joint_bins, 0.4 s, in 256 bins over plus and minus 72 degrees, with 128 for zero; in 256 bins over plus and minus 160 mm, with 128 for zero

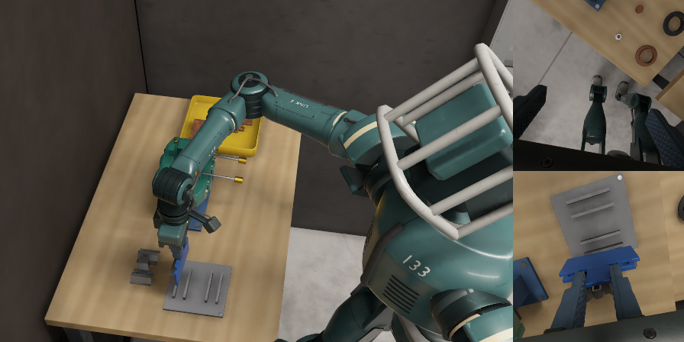R joints 80 56 -83 104 -96 90 -105, 453 -265 159, -1 0 -100, 46 89 0, 26. L joints 105 49 -83 112 106 -103 65, 400 196 326, 0 0 -100, 0 -100 0, 110. Torso joints 429. Base. Camera 532 460 1243, -21 -62 -75, -96 28 4

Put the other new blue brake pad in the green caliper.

139 141 132 127 136 137 194 0 128 128 128 128 128 128 128 255 128 128 128 128
